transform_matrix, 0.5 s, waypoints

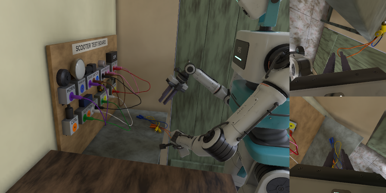R 459 -342 863, 55 1 -83, -75 -43 -50, 26. L 331 -153 668, -7 -77 -63, 50 -58 64, 21. Base. Camera 372 908 1320, 15 -93 -33, -98 -17 3
right matrix: 0.367 -0.749 0.552 0.459 -0.902 -0.432 0.014 -0.342 0.228 -0.503 -0.834 0.863; gripper: 0.026
left matrix: 0.861 0.503 -0.074 0.331 0.270 -0.575 -0.772 -0.153 -0.431 0.645 -0.631 0.668; gripper: 0.021
base: 0.000 0.000 0.000

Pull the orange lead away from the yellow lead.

right matrix: 0.367 -0.748 0.552 0.459 -0.902 -0.432 0.014 -0.341 0.228 -0.503 -0.833 0.864
left matrix: 0.864 0.499 -0.070 0.329 0.274 -0.583 -0.765 -0.172 -0.423 0.641 -0.640 0.653
